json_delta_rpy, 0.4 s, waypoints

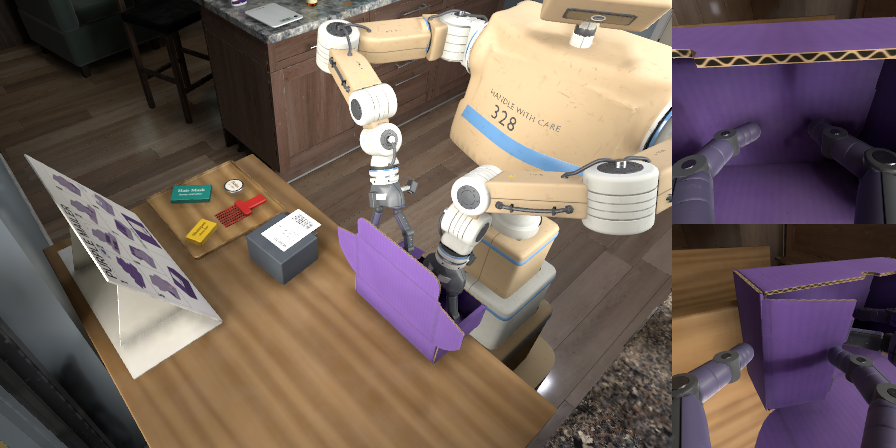R 420 -60 81, 23 48 -85, 1 87 49, 61, tips 0 -34 146, 0 44 147. L 446 74 19, 24 0 -97, 1 100 0, 39, tips 0 28 146, 0 -27 147. Base. Camera 944 376 830, -46 -54 -71, -77 64 1

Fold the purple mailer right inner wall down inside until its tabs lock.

{"right": {"position": {"x": 3.5, "y": 4.5, "z": -9.5}, "rotation": {"roll": -2.5, "pitch": 0.1, "yaw": 0.0}, "grip": 0.43, "thumb": {"thumb_x": 0.0, "thumb_y": -0.3, "thumb_z": -0.5}, "index": {"index_x": 0.0, "index_y": -8.3, "index_z": 0.5}}, "left": {"position": {"x": -0.3, "y": 0.4, "z": -8.6}, "rotation": {"roll": 0.1, "pitch": 0.2, "yaw": 0.0}, "grip": 0.38, "thumb": {"thumb_x": 0.0, "thumb_y": -0.9, "thumb_z": -0.9}, "index": {"index_x": 0.0, "index_y": -9.0, "index_z": 2.8}}}
